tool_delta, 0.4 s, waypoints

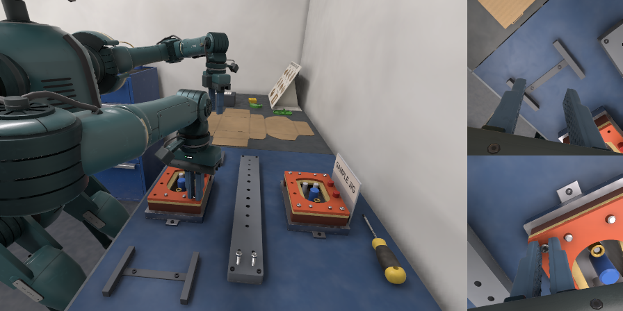R -76 332 479, 0 100 0, -95 0 30, 9. L -53 226 841, 0 100 0, 54 0 -84, 42. Base. Camera 1202, 2 43 90, 100 -4 0

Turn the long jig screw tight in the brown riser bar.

R500500500501500603491 L500500500 B500500500
